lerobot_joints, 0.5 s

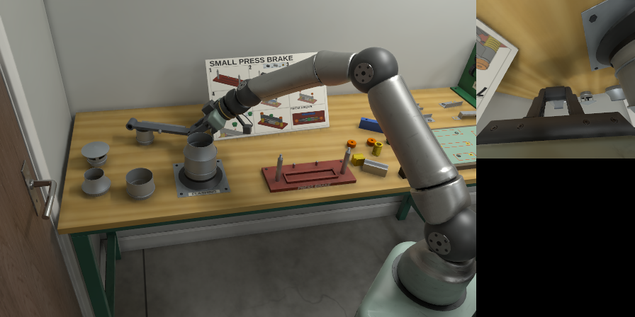R joints 19 45 16 82 45 23 -76, 780 -15 66, 64 34 -69, -46 89 0, 34. Torso joints 357. Base. Camera 85 750 777, 45 -65 -62, -80 -60 5
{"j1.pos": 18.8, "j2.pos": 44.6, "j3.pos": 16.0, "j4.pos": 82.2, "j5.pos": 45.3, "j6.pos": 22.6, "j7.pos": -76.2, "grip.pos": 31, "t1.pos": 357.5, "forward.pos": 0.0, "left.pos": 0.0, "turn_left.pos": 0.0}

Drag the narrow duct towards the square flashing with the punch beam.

{"j1.pos": 29.7, "j2.pos": 40.9, "j3.pos": 25.7, "j4.pos": 92.8, "j5.pos": 50.4, "j6.pos": 18.3, "j7.pos": -87.1, "grip.pos": 21, "t1.pos": 358.4, "forward.pos": 0.0, "left.pos": 0.0, "turn_left.pos": 0.0}
